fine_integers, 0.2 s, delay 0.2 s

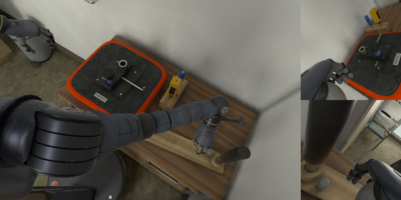R 245 -610 87, -2 -10 -99, -97 26 0, 44, tips 15 17 124, 24 76 125, 6 76 125, -10 40 66, -22 39 60. L 441 131 300, 6 -9 -99, -54 84 -10, 61, tips 15 -9 125, 21 -85 126, 4 -85 125, -12 -86 122, -27 -88 109. Base. Camera 22 -361 902, 43 3 -90, 19 -98 6
24547,-61030,8667,18601,-24298,982,4392,1498,1720,12425,2354,7606,12532,623,7617,12534,-977,4014,6593,-2153,3899,5974,44062,13108,29972,-8751,29796,-1544,6116,1462,-891,12467,2096,-8495,12570,411,-8518,12531,-1239,-8597,12163,-2720,-8775,10938,0,0,0

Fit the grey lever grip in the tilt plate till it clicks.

23108,-65910,8053,18392,-24428,1025,4388,1458,1707,12464,2409,7670,12505,636,7660,12506,-970,4039,6606,-2132,3912,5992,44070,13139,29967,-8750,29798,-1542,6118,1471,-858,12467,2093,-8574,12573,409,-8511,12535,-1243,-8577,12162,-2716,-8758,10943,-2,0,-3
